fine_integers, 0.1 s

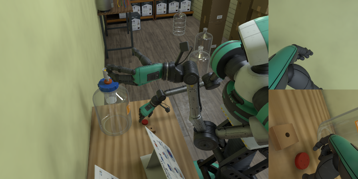R 458 -359 721, 16 -28 -95, 88 48 0, 43, tips 15 7 124, 15 87 125, 6 44 74, -10 40 66, -21 39 60. L 567 30 1432, 64 -75 16, -77 -63 13, 96, tips 15 12 123, 21 -106 124, 4 -106 125, -13 -107 122, -28 -104 102. Base. Camera 571 617 1763, -5 -78 -62, -99 11 -7
45846,-35928,72117,14511,24552,-2311,4346,1500,682,12419,1522,8668,12508,634,4387,7429,-967,4023,6610,-2148,3873,5964,56666,3038,143226,15586,-5960,17241,9600,1504,1197,12309,2111,-10566,12423,397,-10620,12530,-1255,-10689,12154,-2814,-10438,10222,0,0,0

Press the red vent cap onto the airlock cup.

45833,-35715,70081,14515,24539,-2320,3577,1500,1382,12419,1522,7968,12508,607,4396,7353,-970,4039,6557,-2130,3872,5967,56692,3016,143218,15585,-5961,17241,9600,1502,1195,12310,2112,-10562,12425,397,-10616,12531,-1257,-10692,12153,-2815,-10436,10223,2,3,3
